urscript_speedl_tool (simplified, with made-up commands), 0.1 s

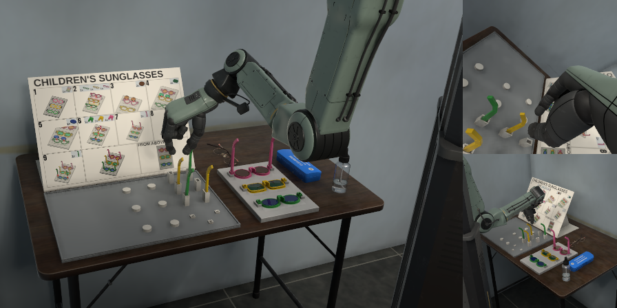R -98 585 1243, -14 98 15, -95 -10 -28, 6, tips 20 38 149, 21 74 150, 8 52 89, -13 48 80. Base. Camera 722, 3 43 90, 100 -6 0

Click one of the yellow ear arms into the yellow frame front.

speedl(in_tool([-0.003, -0.002, 0.012, 0.00, 0.00, 0.00]), a=5)
rq_move(241)
set_thumb([0.000, 0.000, 0.000])
set_index([0.000, 0.000, 0.000])
set_middle([0.000, 0.000, 0.000])
set_ring([0.000, 0.000, 0.000])
set_base([0.000, 0.000, 0.00])
